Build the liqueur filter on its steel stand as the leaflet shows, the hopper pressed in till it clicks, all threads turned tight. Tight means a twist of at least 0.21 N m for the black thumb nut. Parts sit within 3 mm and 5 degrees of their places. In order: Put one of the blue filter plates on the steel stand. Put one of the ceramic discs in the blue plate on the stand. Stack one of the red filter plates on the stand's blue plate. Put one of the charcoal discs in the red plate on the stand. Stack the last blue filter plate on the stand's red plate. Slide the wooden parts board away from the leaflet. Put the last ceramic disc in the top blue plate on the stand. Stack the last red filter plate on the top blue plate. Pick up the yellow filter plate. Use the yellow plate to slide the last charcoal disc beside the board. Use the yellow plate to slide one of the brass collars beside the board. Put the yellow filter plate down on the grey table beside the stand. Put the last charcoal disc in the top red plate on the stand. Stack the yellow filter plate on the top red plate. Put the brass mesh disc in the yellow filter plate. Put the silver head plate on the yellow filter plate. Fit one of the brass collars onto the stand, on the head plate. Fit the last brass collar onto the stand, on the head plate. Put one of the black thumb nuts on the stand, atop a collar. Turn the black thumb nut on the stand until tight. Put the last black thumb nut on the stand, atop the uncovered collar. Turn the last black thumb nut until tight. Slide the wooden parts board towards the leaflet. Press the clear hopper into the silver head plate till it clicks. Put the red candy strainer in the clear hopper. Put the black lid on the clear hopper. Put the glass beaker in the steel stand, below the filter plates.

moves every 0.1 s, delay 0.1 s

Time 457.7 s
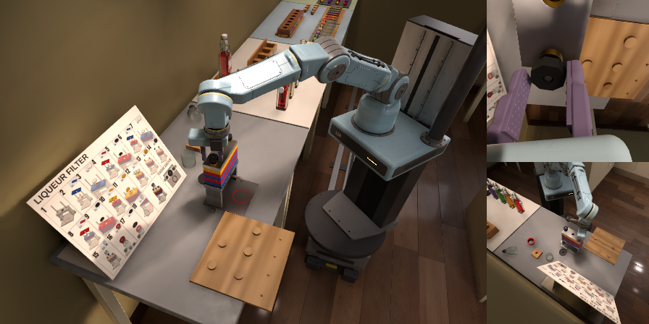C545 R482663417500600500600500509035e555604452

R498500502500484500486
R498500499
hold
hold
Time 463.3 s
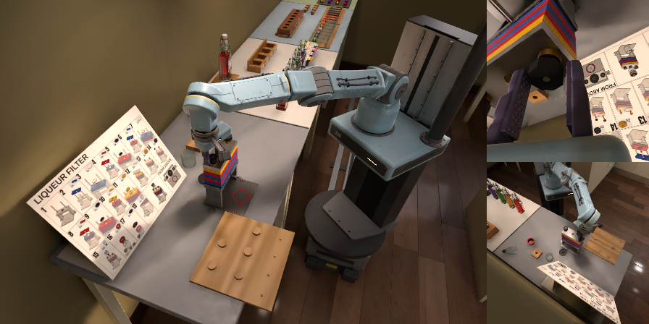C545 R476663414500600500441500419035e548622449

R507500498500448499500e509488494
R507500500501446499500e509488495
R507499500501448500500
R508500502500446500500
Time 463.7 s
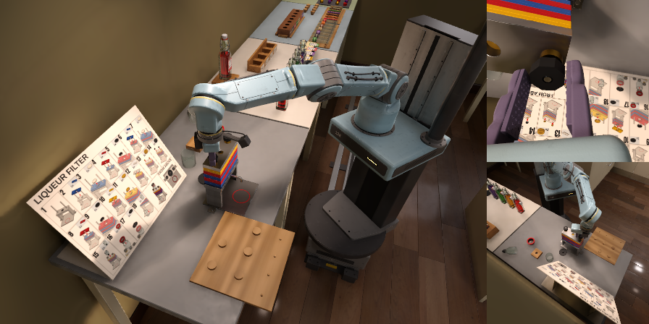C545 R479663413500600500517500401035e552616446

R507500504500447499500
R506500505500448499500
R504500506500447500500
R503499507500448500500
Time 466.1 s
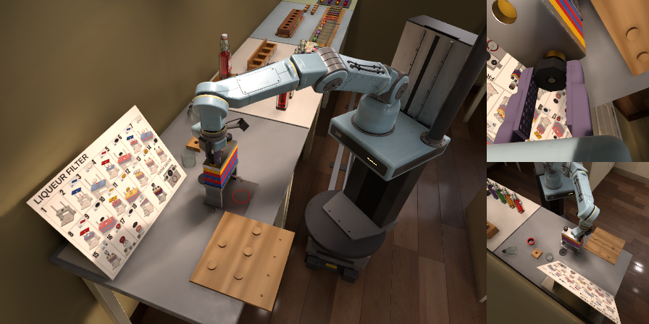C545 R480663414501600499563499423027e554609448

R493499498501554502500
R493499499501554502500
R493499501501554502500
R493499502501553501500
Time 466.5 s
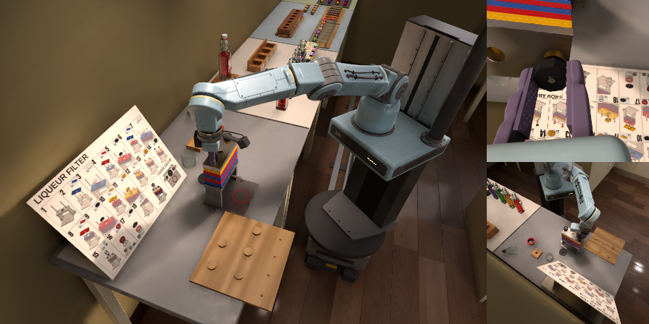C545 R478664414501600499487499401027e552615447

R494499503501554501500
R495499504501554501500
R496499505501553501500
R497499505501553501500e500506497
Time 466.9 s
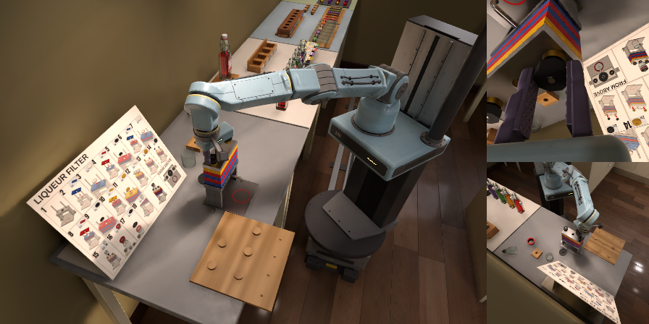C545 R476664415500600499420500440027e550619447

R498499506501554501500e502504495
R499499506501553501500
R500499506500554501500
R502499506500555501500
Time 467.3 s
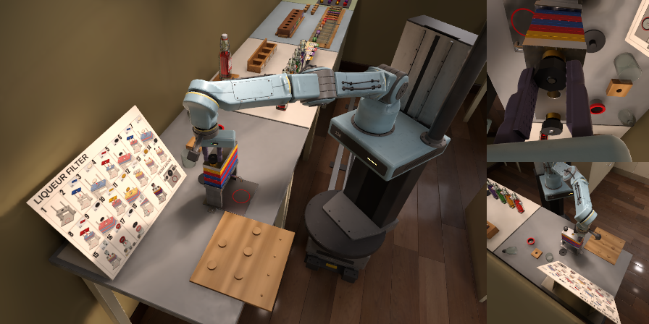C545 R475664417501600500400501506027e551621446

R503499505501555501500
R504499504501557501500
R505499503501555502500
R505498502501556502500e511503485
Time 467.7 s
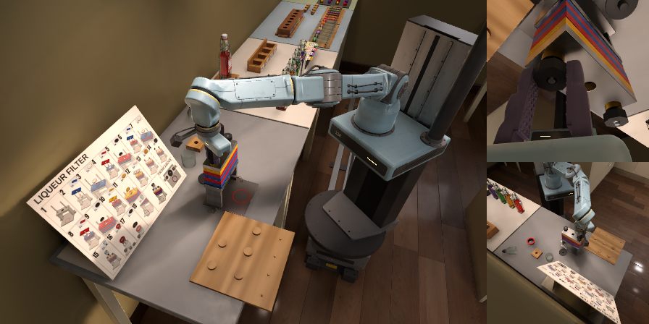C545 R477664420501600499446501584027e554620443

R506498501501556501500e510507486
R506498500501553501500
R504498499501536501500
R501498499501513501500
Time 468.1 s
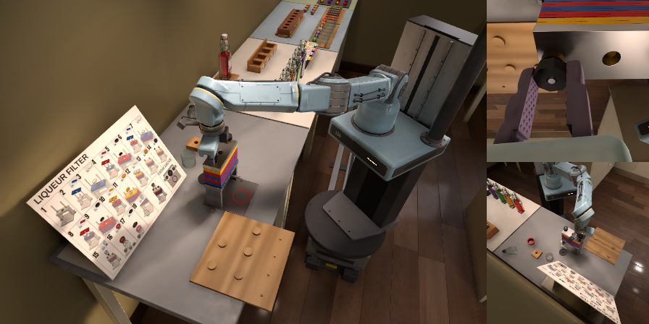C545 R479664420501600499515501599027e558622437

hold
hold
R500499500501499501510
R500499500501499501508
R500499501
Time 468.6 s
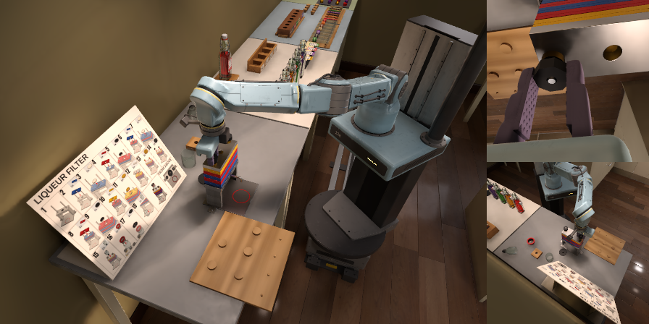C545 R479664420501600499527501596027e559622436

R500499502500498500500
R498500503500488500500
R496500503500475500500
R494500500501459500500
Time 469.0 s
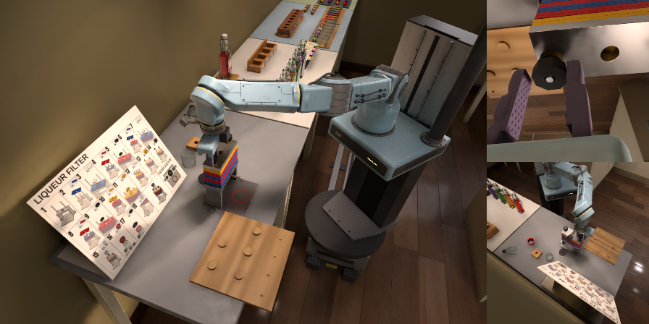C545 R479664421500600500520500598035e559622436

R493500498501448499500
R493501497500444499500
R492500497500443499500
R494500495500444499500
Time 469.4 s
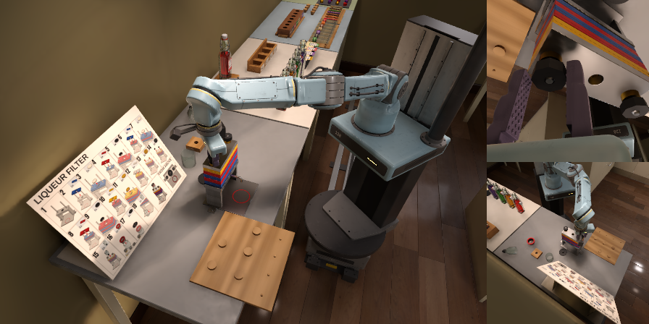C545 R476664420500600500451500587035e555620442

R495501494500445499500
R497500493500445499500
R499500492500444499500
R500501492500445499500
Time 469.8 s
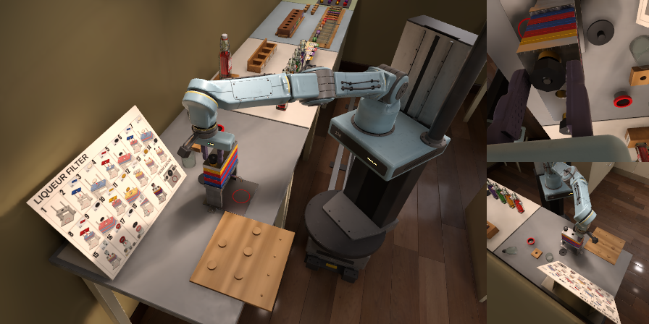C545 R474663418500600500402500522035e550621447

R502500492500446499500
R503500493500446500500
R505500494500447500500
R506500494500448499500e507495494
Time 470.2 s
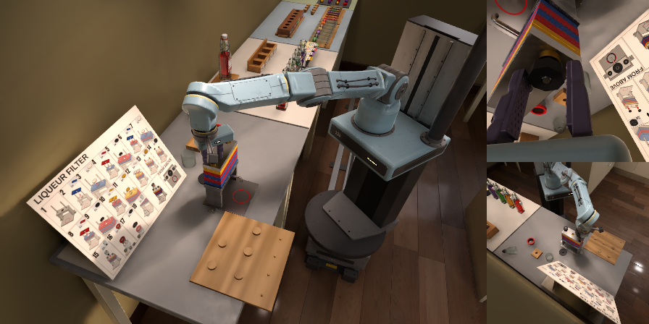C545 R475664415500600500418500443035e548622449

R506500496500447499500e507493494
R507500498501446499500
R509499499501446500500
R508500500500447500500
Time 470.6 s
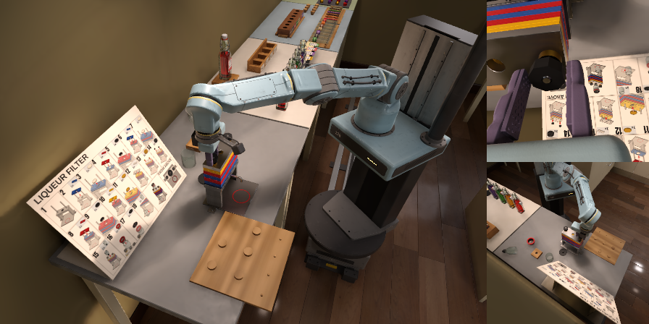C545 R477664413500600500483500402035e551618446

R507500502500447499500
R506500504500447499500
R506500505500446500500
R505499506500448500500
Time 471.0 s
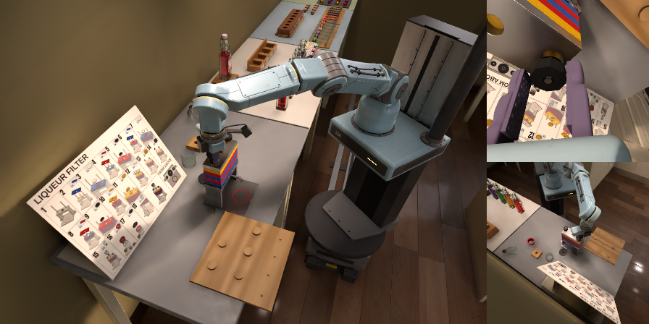C545 R480664414500600500559500419035e555611447

R504499506500447500500
R502500507500446499500e501491507
R501500508501447500500e500491508
R499500508500446500500e497492511
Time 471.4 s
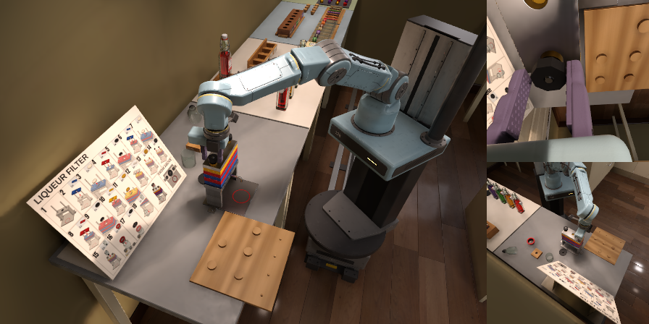C545 R482663416500600500599500485035e556605450

R498499507500452499500
R498501503500472499500
R498501500500490500486
R498500500
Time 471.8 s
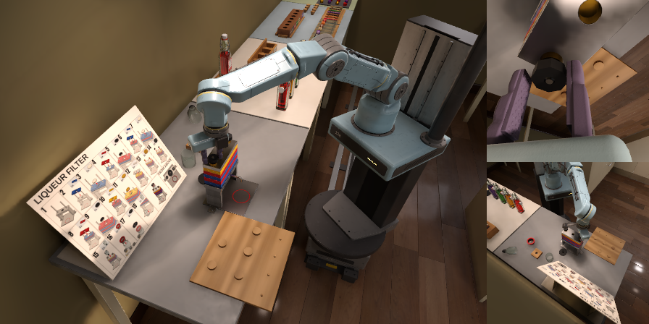C545 R482664419500600500588500548035e554603454

hold
R499500499
R499500499500503500500
R500500498500514500492
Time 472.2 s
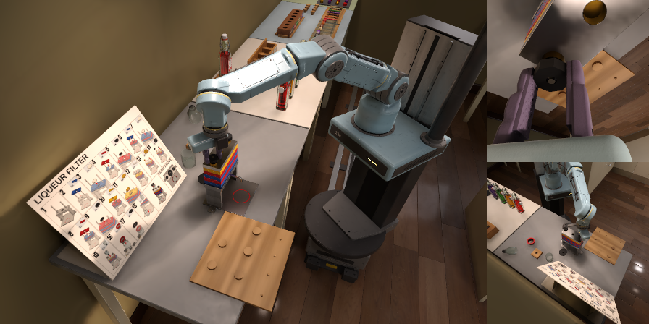C545 R481664419500600500587500549027e554604454

R500500497500527501500
R500500495500540501500
R499500494500550501500
R498500494500553501500
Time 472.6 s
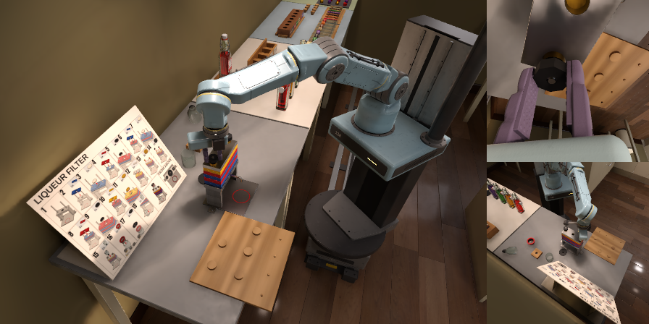C545 R482664417501600500599499515027e555605452

R497500494500554502500
R496500495500554502500
R495500495501555502500
R494500496501553502500
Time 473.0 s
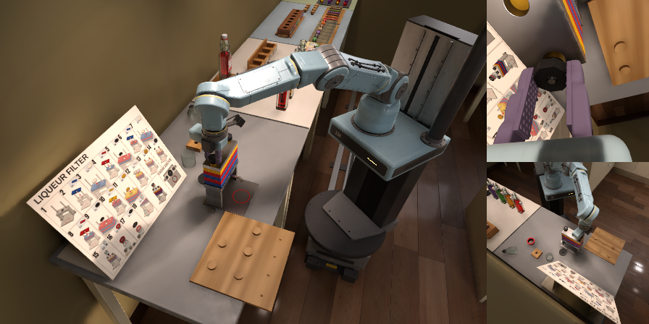C545 R481664415501600499579499439027e555608448

R493500497501554502500
R493500499501553502500
R493499500501553501500
R493499501501554501500
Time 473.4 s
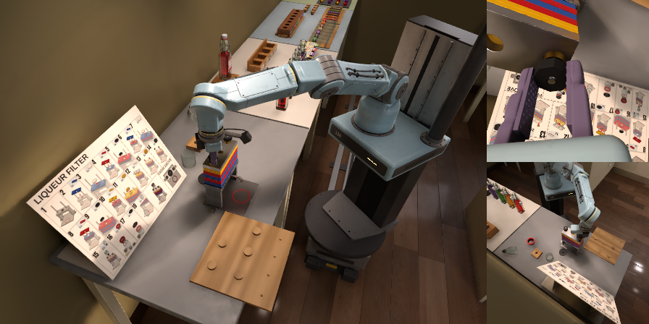C545 R479664414501600499521499402027e553614447

R493499502501553501500
R494499503501553501500
R495499504501554501500e498509498
R496499505501553501500
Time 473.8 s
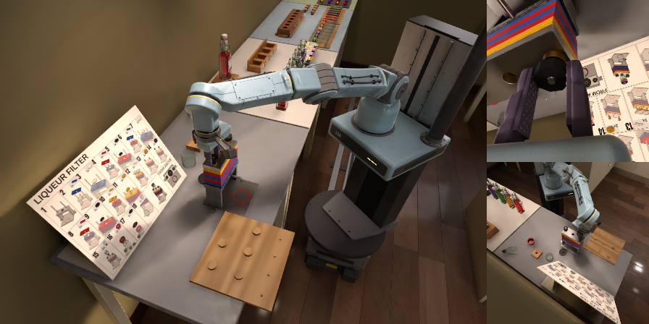C545 R476664414501600499435500424027e550619447

R497499506501553501500
R498499506501553501500
R499499506501554501500
R501499506501554501500
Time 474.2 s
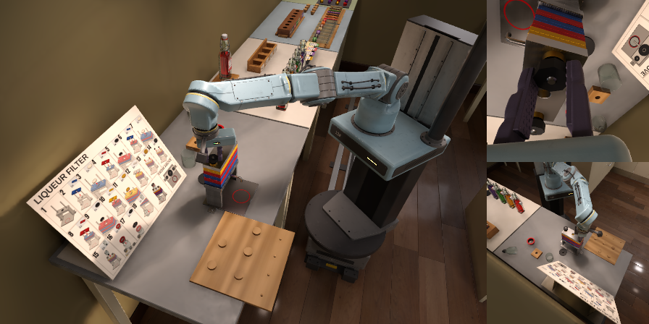C545 R475664416500600499401500483027e550621446

R502499506501555501500
R503499505501555501500
R504499504501556501500e510503488
R505499503501555501500
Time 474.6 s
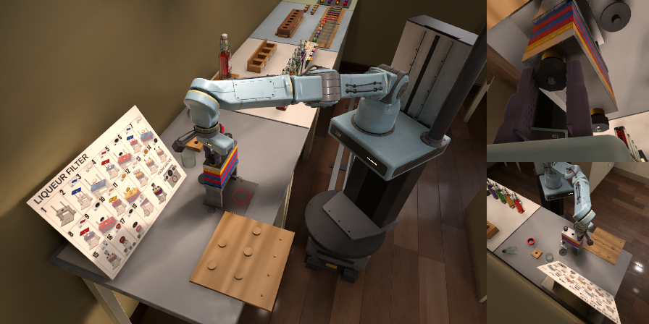C545 R476664419501600500428501569027e553620443

R506499502501556502500
R506499500501557502500
R506499499501551501500
R503498499501529501500
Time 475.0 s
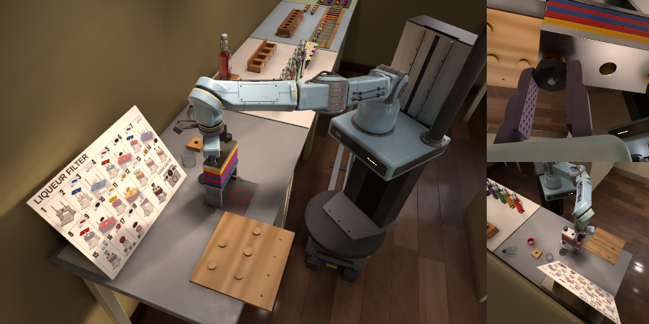C545 R478664420501600499504501600027e557622438

R501498499501510501500
hold
hold
R500499500501500501510
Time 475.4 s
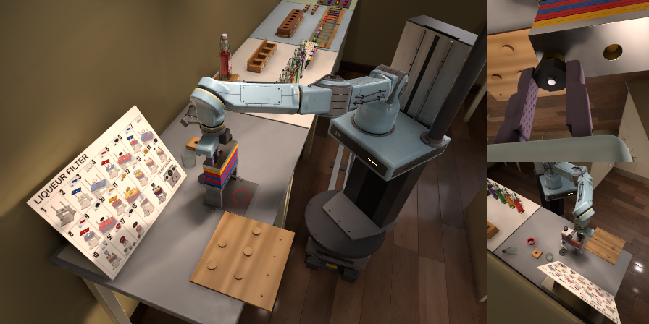C545 R479664420500600499530500595027e559623436

R500500500501500501508
R500500501500499500500
R500500502500497500500
R499499503500488500500
